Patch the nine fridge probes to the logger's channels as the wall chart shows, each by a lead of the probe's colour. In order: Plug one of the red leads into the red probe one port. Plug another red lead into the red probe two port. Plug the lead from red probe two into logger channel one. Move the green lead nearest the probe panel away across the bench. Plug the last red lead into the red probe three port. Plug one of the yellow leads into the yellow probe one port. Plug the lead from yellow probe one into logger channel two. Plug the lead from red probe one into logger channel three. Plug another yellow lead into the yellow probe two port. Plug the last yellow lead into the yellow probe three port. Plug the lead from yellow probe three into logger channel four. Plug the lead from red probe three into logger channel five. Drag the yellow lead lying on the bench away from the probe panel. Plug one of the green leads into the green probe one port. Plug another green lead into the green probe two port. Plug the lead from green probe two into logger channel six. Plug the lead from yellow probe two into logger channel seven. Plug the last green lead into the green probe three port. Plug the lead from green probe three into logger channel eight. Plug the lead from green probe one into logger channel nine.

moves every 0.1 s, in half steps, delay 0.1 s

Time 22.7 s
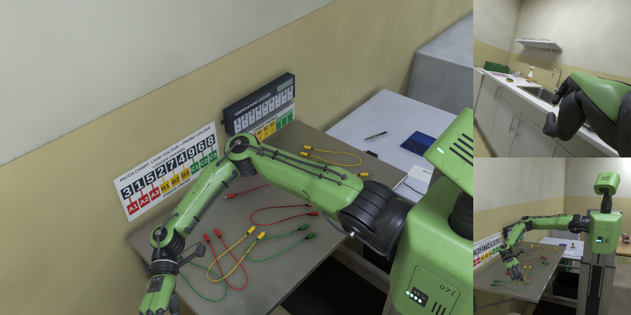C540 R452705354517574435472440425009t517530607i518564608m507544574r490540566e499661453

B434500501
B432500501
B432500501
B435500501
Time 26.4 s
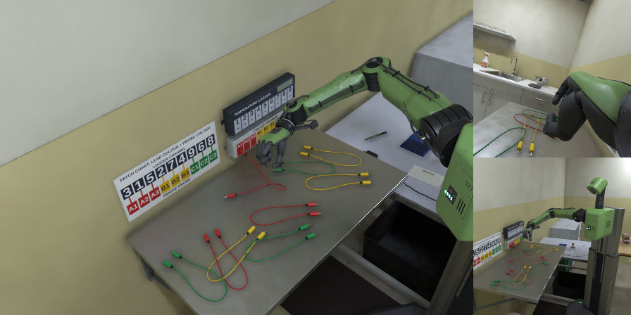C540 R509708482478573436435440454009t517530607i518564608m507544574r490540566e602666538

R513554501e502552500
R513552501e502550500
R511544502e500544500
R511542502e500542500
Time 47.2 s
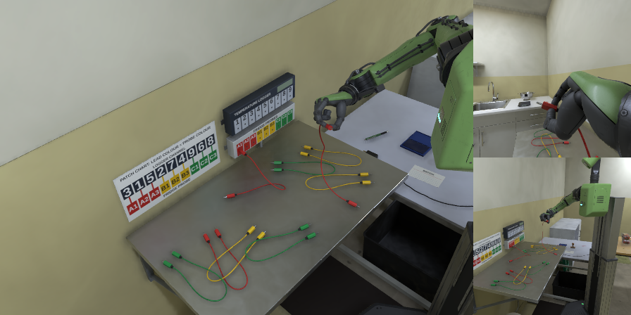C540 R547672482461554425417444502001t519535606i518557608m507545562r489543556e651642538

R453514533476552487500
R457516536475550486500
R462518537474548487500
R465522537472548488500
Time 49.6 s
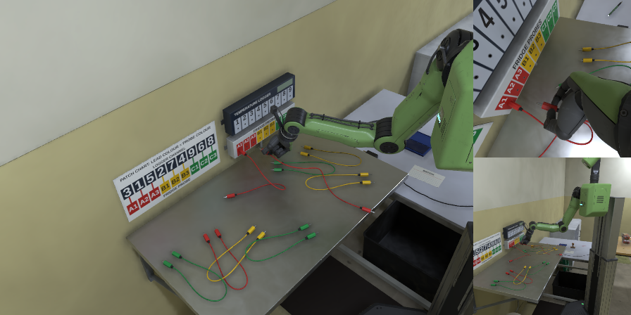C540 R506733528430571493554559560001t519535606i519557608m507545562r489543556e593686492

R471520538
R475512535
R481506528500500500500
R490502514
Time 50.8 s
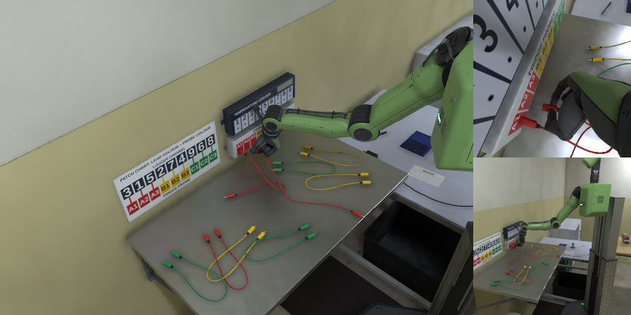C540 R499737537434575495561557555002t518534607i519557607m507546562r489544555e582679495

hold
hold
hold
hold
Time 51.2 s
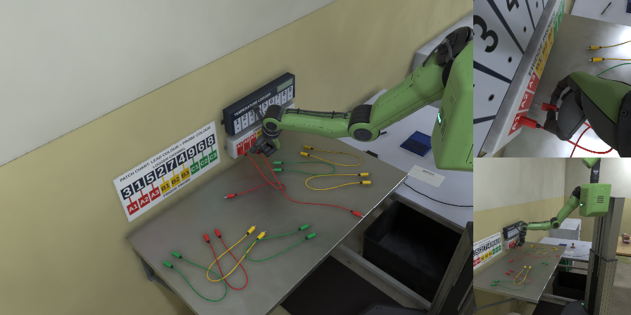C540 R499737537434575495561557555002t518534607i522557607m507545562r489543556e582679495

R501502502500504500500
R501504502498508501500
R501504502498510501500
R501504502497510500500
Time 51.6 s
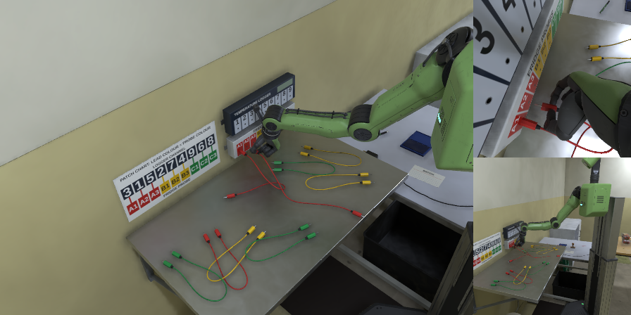C540 R499738537434575496562558552002t518534607i522557607m507545562r489543556e582679495

R502506503497510500500
R504506502498510501500
Rt503511495i499489493
hold
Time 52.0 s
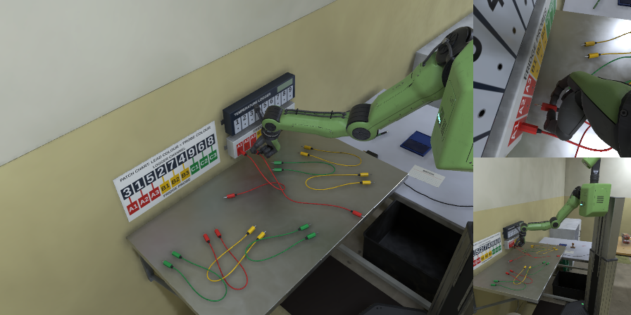C540 R499739538433574500566559547002t518534607i522557607m507545562r489543556e581679495

hold
hold
hold
R491496501500494500500
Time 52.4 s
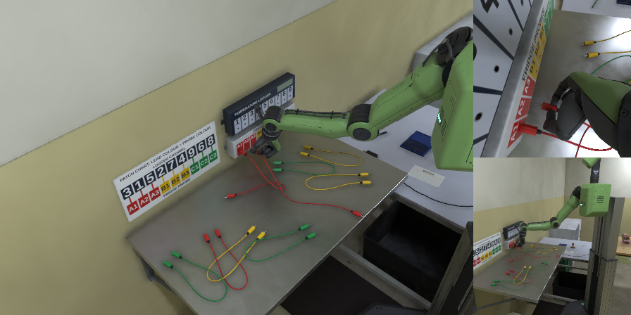C540 R499739538433574500566559547002t519534607i520557607m507545562r489543556e581679495

R482492503502490499500
R482492503
R489496505500496500500
R493500505
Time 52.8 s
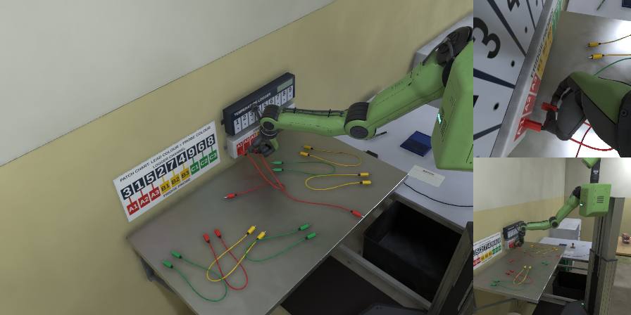C540 R497738538433575497564559550002t519534607i520557607m507545562r489543556e578677496

R496500505t503512495i500490494
R496498505
hold
R498498504t502513494
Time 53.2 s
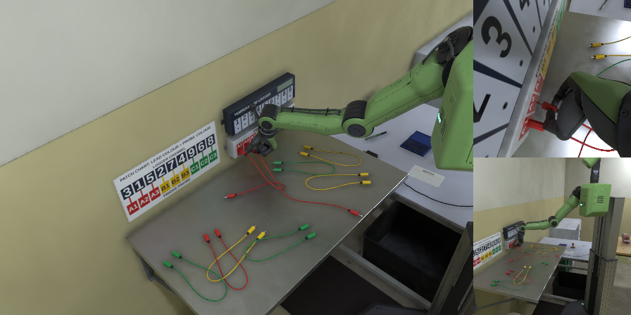C540 R496738539434575497563559551002t520534607i518557607m507545562r489543556e577676496

Rt503515492i503487492
Rt503517491i504485491
Rt503519489i504483489
Rt503521488i505481487
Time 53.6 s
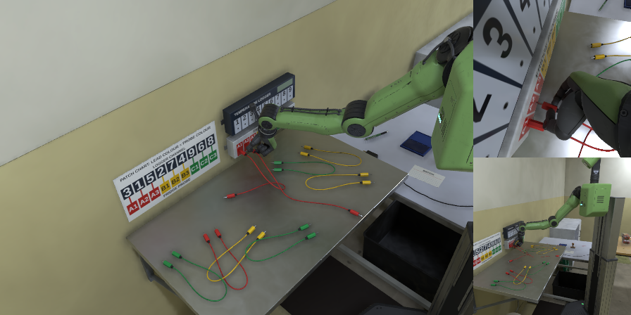C540 R496738539434575497563558551001t520535606i518557607m507545562r489543556e577676496

Rt503523486i505480485
R502500499
R504500495
R505504494t503520488i505480486
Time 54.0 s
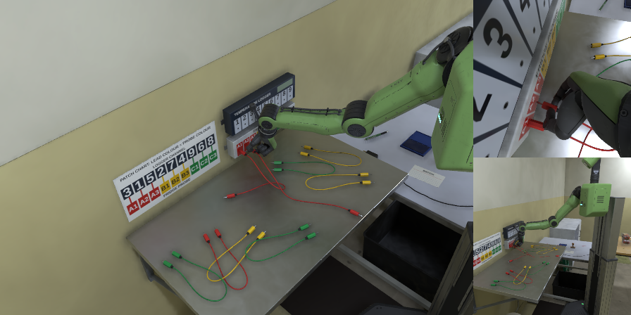C540 R496738539433575497563559551000t521536606i518558607m507545562r489543556e578676496

R504506495t502516491i504484489m500501499r500501499
R500506497t501511494i503487492
R497502502t499509496i502490494
R493498505m500500501
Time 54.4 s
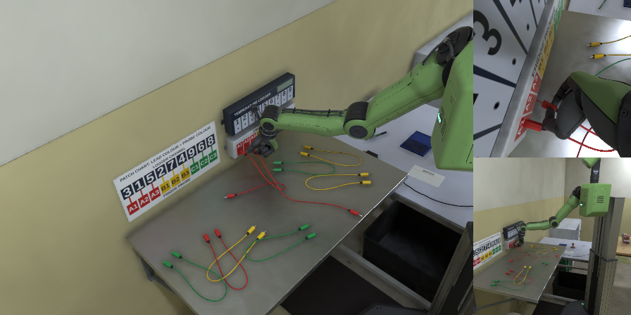C540 R497739538433575497563559551001t522535606i518557608m507546561r489544555e578676496

R495500506
R496500505
hold
R498498504t501512494i503487492r500499501
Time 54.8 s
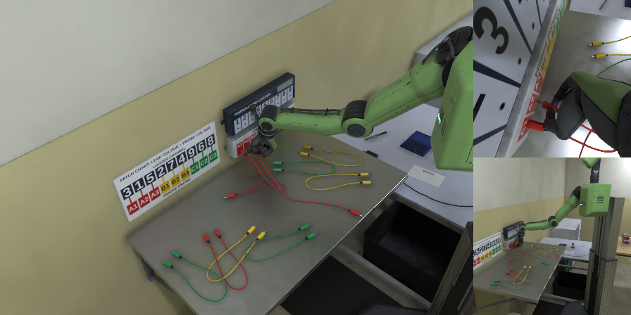C540 R496739539434575497563559551001t520535606i518558608m507546562r489544555e577675496

Rt501515492i503485490
Rt501517491i504483489
Rt502519489i505481486
Rt502521488i505479485
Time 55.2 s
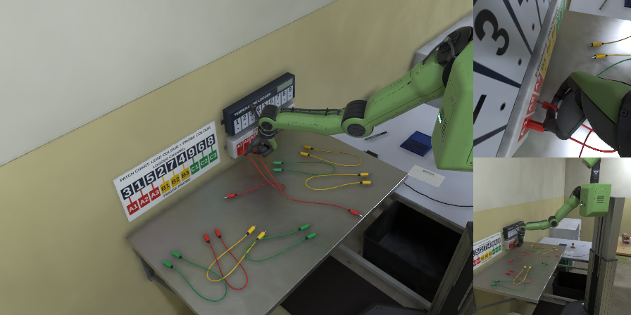C540 R496739539434575497563559551001t520536606i518558608m507546562r489543556e577675496

Rt502522487i505479484
R500500497
R505498494t502521487
R507494493t502520488i505480485
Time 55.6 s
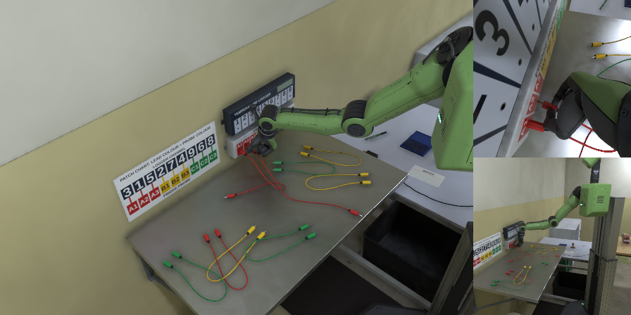C540 R496739539433574497563559551001t520536606i518558608m507546562r489543556e578676496

R504488495t501515492i504483488m500500499r500501499
R500490500t500511495i503487492
R497496502500500500500t500508496i502489493
R493498505
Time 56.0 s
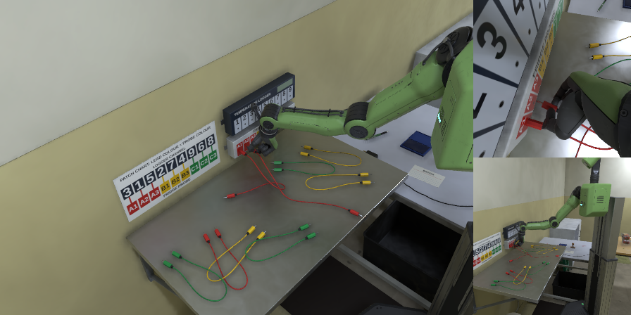C540 R497737539434575497563558551001t520536606i518558608m507546561r489544555e579677496

R495500506t500509496m500500501
R496500505
hold
R497498502t501511495i503488493r500499501
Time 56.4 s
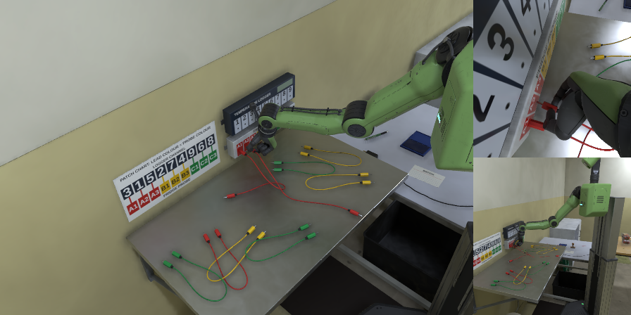C540 R496737539434575497563558551002t520535606i518558607m507546562r489544555e578676496

Rt501514493i503486491
Rt501511495i503488493
Rt501514493i503486491
Rt502517491i504483489
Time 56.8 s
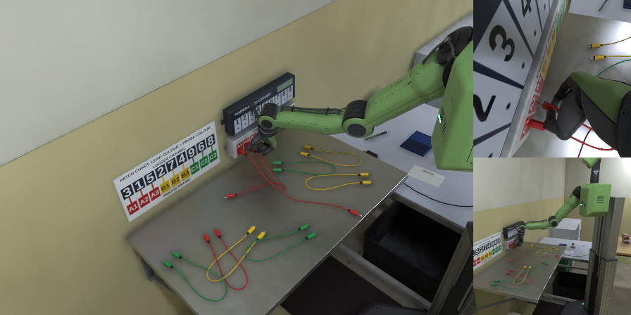C540 R496737539434575497563559551002t519535606i518558607m507546562r489543556e578676496

R502500499t502519489i505481487
R505500494t502521487i505479484m500499500
R511500488t502520488i505480485
R514500485t501516491i504483488m500500499r500501499
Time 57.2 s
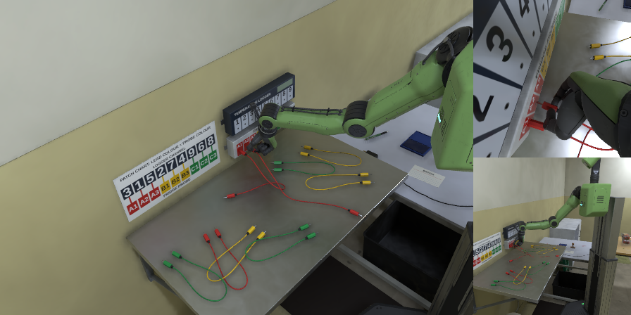C540 R497737539433575497563559551001t520535606i518557607m507545562r489543556e579677496

R509500489t501512495i503487492
Rt500509496i502489493
R499500498
Rm500500501
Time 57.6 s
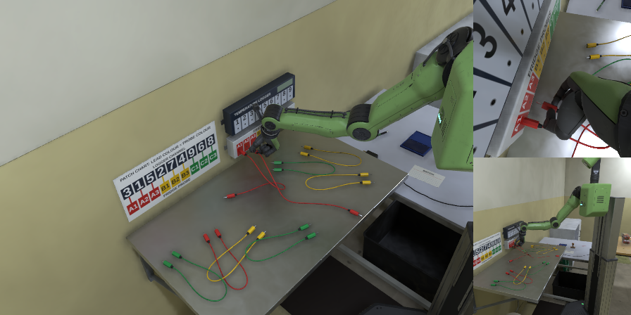C540 R498737537433575497563559551001t519535607i518557607m507545561r489544555e581679495

R500500500
R501500502502496499500
R498500504502492499500
R496502505503490498500
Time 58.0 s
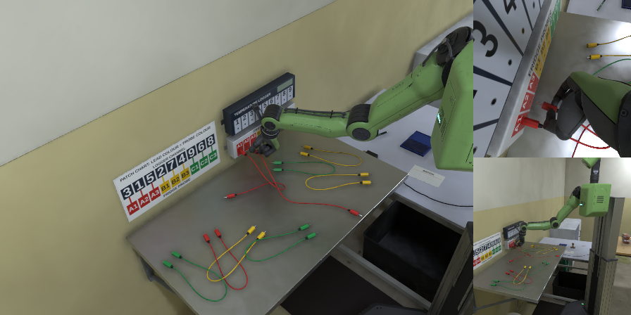C540 R498737537434575496562558552002t519535607i518557607m507545562r489544555e581678495

R496502505503490498500
R496502505504490499500
R496500505503490500500
R496500505502494499500
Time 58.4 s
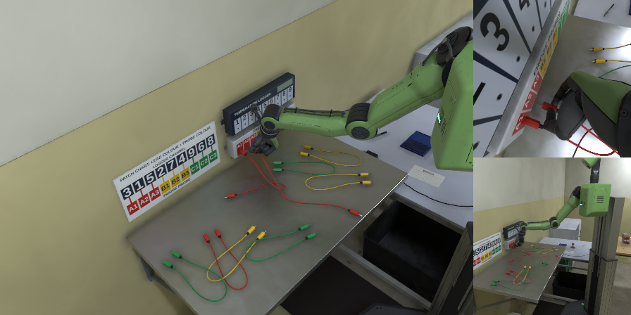C540 R497738538435575493559556558002t519535607i518557607m507545562r489544555e580678496

R495500506
R495500506
R496500505
R498500504
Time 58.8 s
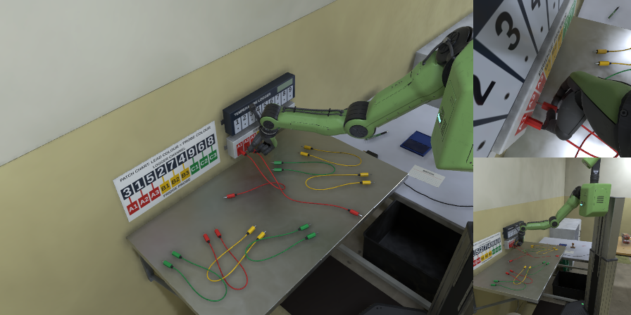C540 R496738539435576492558556559002t519535607i518557607m507545562r489544555e579676497

R498498504
hold
hold
hold
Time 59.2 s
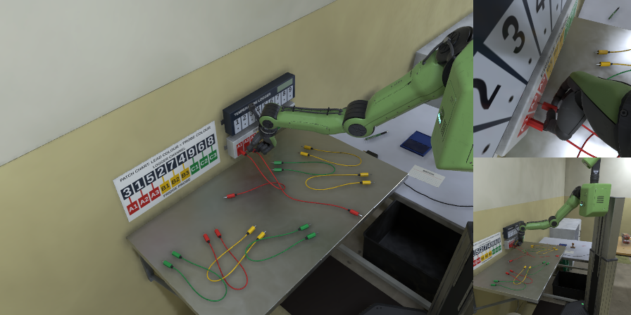C540 R496738540435576492558556559002t519535607i519557607m507545562r489544555e578676497

R497500502
R495498503
R495498503
R493498505t501513494i503487492r500499501
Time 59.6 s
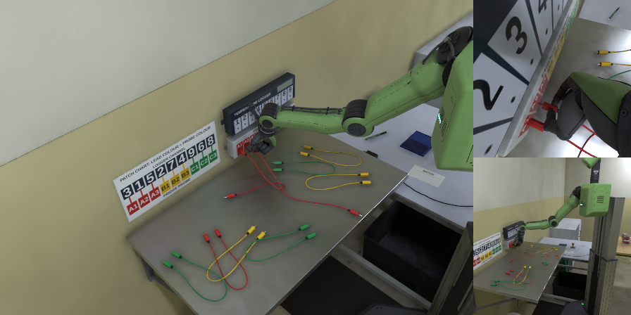C540 R496737540436576492558556559002t519535607i518557607m507545562r489544555e578675497

R493498505t501515492i503485490
R492498506t502517490i504483488
Rt502519489i504481487
Rt503521487i505480485
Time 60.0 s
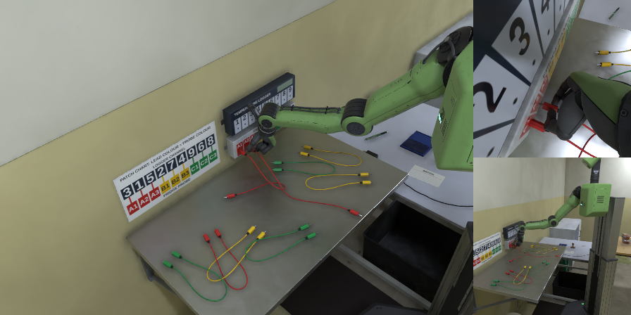C540 R495737541436576492558556559001t518535606i518557607m507545562r489543556e577674497

Rt503522487i505479484
hold
hold
hold
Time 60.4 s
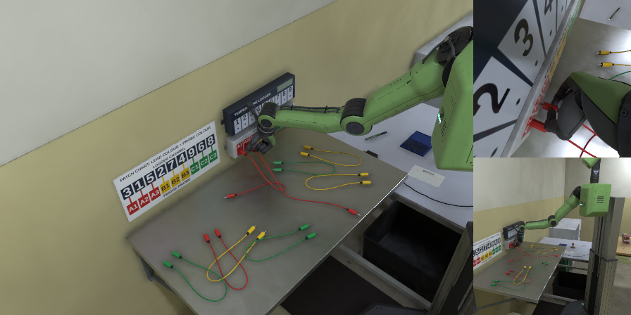C540 R495737541436576492558556559001t518535606i518557607m507545562r489543556e577674497

hold
R495498503
R492498506
R489496508
R485496510
R484496512
